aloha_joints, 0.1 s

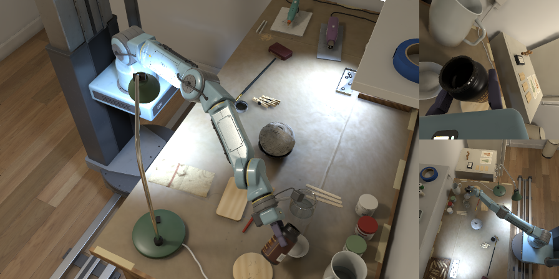R joints 19 76 -39 37 71 8 84, 832 -456 133, 74 -57 -35, -8 -59 80, 56. Torso joints 425. Base. Camera 908 -967 1100, -31 57 -76, 89 46 -2
[0.325, 1.328, -0.679, 0.641, 1.233, 0.131, 1.474, 0.77, 0.425, 0.000, 0.000, 0.000]

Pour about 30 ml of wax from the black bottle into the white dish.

[0.343, 1.331, -0.649, 0.631, 1.237, 0.124, 1.446, 0.69, 0.425, 0.000, 0.000, 0.000]
